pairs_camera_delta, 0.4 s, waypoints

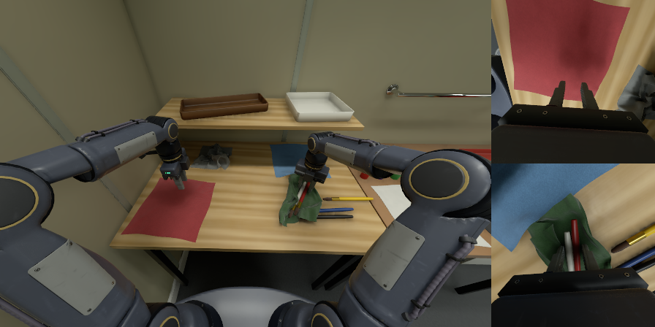R 248 98 681, 0 74 67, 86 34 -39, 34. L -234 69 606, 0 74 67, 0 -67 74, 30. Base. Head 0 42. Camera 550, 0 -74 -67

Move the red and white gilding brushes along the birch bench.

R: position x=+0 y=+1 z=+2 rotation rx=+0.4 ry=+0.0 rz=+0.0 grip=-3 | L: position x=+0 y=+0 z=+0 | base forward=+0 left=+0 turn_left=+0.0 | head pan=+0.0 tilt=+0.1
